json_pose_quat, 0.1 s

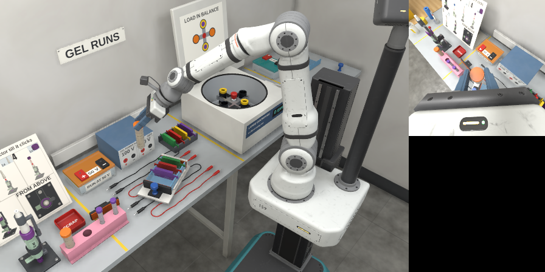R 303 -487 347, 46 -50 -73, -73 -68 1, 34. Base. Camera 961 316 1117, -61 -48 -63, -62 78 0
{"arm": {"position": [0.303, -0.487, 0.347], "rotation": [0.150, 0.854, -0.371, 0.334], "gripper": 0.034}, "base": [0.000, 0.000, 0.000]}

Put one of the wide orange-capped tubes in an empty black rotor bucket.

{"arm": {"position": [0.245, -0.488, 0.348], "rotation": [0.162, 0.838, -0.408, 0.324], "gripper": 0.032}}
